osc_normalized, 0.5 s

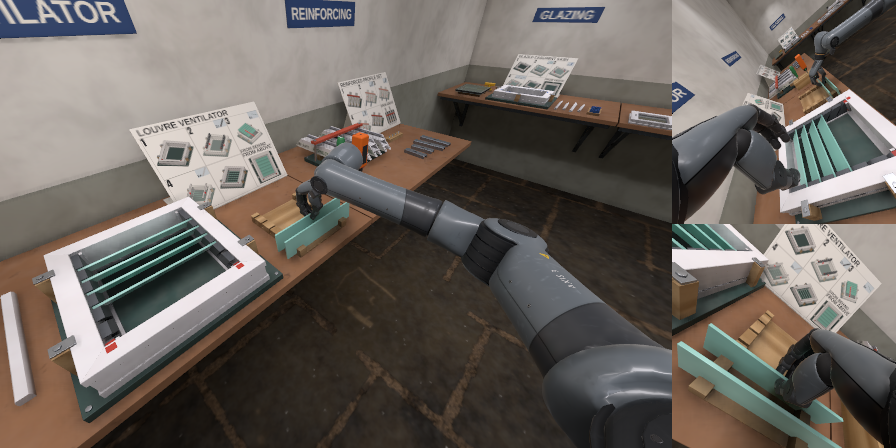R 727 -70 51, 1 0 -100, 81 59 1, 3, tips 17 39 121, 24 58 124, 6 58 123, -13 41 65. L 526 454 297, 12 -10 -99, -71 69 -16, 42, tips 17 -17 123, 26 -76 124, 6 -76 125, -13 -40 67. Base. Camera 134 -18 499, 76 -16 -63, -21 -98 0

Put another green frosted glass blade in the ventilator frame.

[-0.005, 0.003, 0.064, 0.000, 0.000, 0.000, 1.00, 0.012, 0.090, -0.039, -0.007, -0.059, -0.019, 0.000, -0.055, -0.023, -0.001, 0.003, -0.023, 0.000, 0.000, 0.000, 0.000, 0.000, 0.000, 0.11, 0.000, 0.000, 0.000, 0.000, 0.000, 0.000, 0.000, 0.000, 0.000, 0.000, 0.000, 0.000, 0.000, 0.000, 0.000]
